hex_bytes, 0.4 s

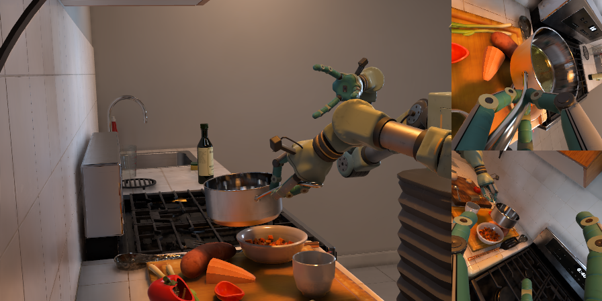R 296 72 1563, -68 12 -73, -74 -9 67, 142, tips 0 -82 147, 71 41 147, -71 41 147. L 98 248 1099, -57 62 53, -41 -78 47, 0, tips 0 4 144, 3 -7 143, -6 -7 144. Camera 1386, 0 15 99, 100 3 0

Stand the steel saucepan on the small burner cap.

7FB8097F8800800800000800800800800800800800800800643AA4B8680683F7DDC4F800800800800800800800800800
